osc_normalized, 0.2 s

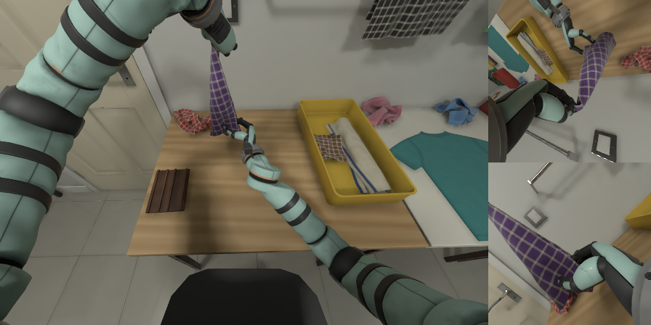R 559 47 183, 53 84 3, 84 -54 0, 17, tips 13 25 104, 18 54 105, 4 56 105. L 579 57 408, 94 20 -27, 5 70 71, 0, tips 12 -44 100, 18 -47 105, 4 -43 103. Base. Head 0 46. Camera 143 0 550, 59 0 -81, 0 -100 0

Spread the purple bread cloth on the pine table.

[0.006, -0.009, 0.001, 0.000, 0.000, 0.000, 0.75, 0.000, 0.013, 0.002, 0.000, -0.012, -0.003, 0.000, -0.007, -0.002, 0.000, 0.000, 0.000, 0.000, 0.000, 0.000, 1.00, 0.000, 0.000, 0.000, 0.000, 0.000, 0.000, 0.000, 0.000, 0.000, 0.000, 0.000, 0.000, 0.000, 0.000]
